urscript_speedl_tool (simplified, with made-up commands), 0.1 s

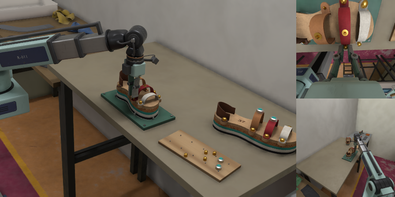R -11 688 1298, 0 100 0, 60 0 -80, 12. Base. Camera 795, 3 48 88, 100 -7 0

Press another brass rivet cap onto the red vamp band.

speedl(in_tool([0.000, 0.000, 0.000, 0.00, 0.00, 0.00]), a=5)
rq_move(255)
set_base([0.000, 0.000, 0.00])
